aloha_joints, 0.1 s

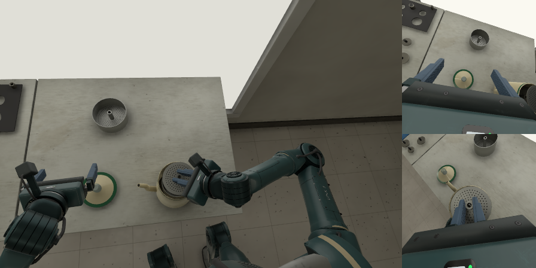R joints 63 29 -65 133 -131 87 47, 388 6 208, 46 44 -77, 69 -72 -1, 17. L joints 48 63 -28 128 -119 86 37, 479 269 271, 66 -13 -74, -20 -98 0, 110. Torso joints 353. Base. Camera 269 89 899, 30 -25 -92, -35 -93 14
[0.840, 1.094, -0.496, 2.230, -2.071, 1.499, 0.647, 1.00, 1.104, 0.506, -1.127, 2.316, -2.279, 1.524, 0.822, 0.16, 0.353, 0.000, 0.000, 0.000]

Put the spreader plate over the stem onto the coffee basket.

[0.839, 1.095, -0.496, 2.230, -2.070, 1.497, 0.646, 1.00, 1.077, 0.501, -1.152, 2.309, -2.321, 1.501, 0.824, 0.00, 0.353, 0.000, 0.000, 0.000]
